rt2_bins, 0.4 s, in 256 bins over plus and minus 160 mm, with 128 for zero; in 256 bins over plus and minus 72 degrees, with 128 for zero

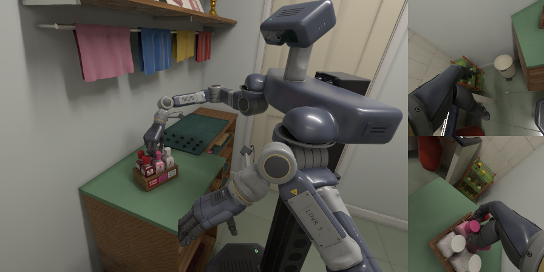R 501 -216 166, 0 0 -100, 41 91 0, 40, tips 15 19 124, 24 74 126, 6 74 125, -10 40 66, -22 39 59. L 293 293 264, 0 0 -100, -100 0 0, 96, tips 15 12 123, 21 -106 124, 4 -106 125, -13 -107 122, -28 -104 102. Base. Camera 335 617 678, -5 -89 -45, -100 4 4

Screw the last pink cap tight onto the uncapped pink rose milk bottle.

0 128 129 128 128 128 128 178 128 133 128 128 123 128 128 122 129 128 128 128 128 128 128 128 128 128 128 128 128 0 128 128 128 128 128 128 128 128 128 128 128 128 128 128 128 128 128 128
